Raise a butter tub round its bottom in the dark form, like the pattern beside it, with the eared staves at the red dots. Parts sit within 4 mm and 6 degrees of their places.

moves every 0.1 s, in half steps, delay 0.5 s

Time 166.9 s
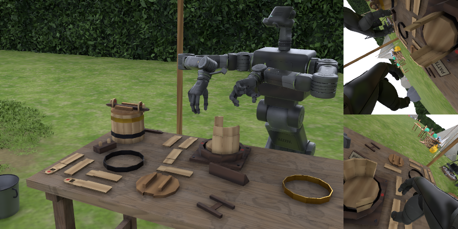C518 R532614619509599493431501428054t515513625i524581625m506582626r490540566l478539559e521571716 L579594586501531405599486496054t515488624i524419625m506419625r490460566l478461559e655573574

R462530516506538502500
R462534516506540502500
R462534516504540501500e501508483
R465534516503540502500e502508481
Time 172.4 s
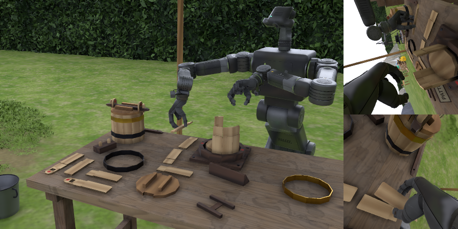C518 R514638636541589480428545552039t515521624i524574625m507574625r490543556l478542551e522584712 L575600605478549416597506478028t515475624i524432625m506432625r490460566l478461559e653582576

R544488479495506461500 L475522567504508508500t501494499i500503500m500503499r500499498l501499498e459516536
R540490475495504461500 L472522565504508508500t500500501i500499500m501500500r500499500l501500500
R537492473495502461500 L469522565502508507500t500502500i500498500m500499500r500500501e464538546
R535492472495500461500 L465524561501508506500i500498500l500500501e472560552
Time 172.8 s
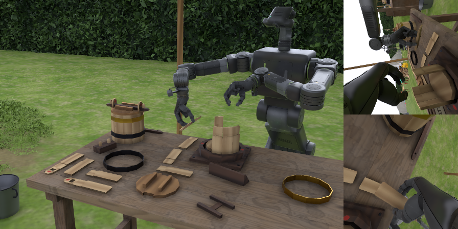C518 R524635637562573472447565554039t515521624i524574625m507574625r490543556l478542551e522586714 L571605620468553421595514471021t515471624i524435625m506435625r490460566l478461559e645589582

R532492472494500459500 L463526557498508506500t500501500e480572558
R527492478492498461500 L463528547495506506500e489564553
R524492483493496464500 L469526537492506507500e494550543
R516494490494498478500 L482516519e499528524
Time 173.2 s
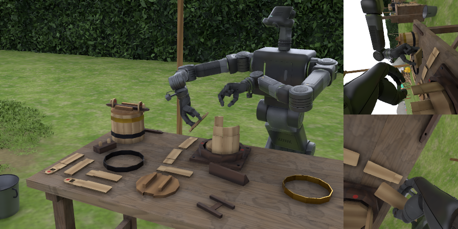C518 R533632633579552467470579554039t515521624i524574625m507574625r490543556l478542551e523588710 L564610633461553425592519466018t515469624i524436625m506436625r490459565l479461559e636594591

hold
R503496500500500500500
L504498501
hold
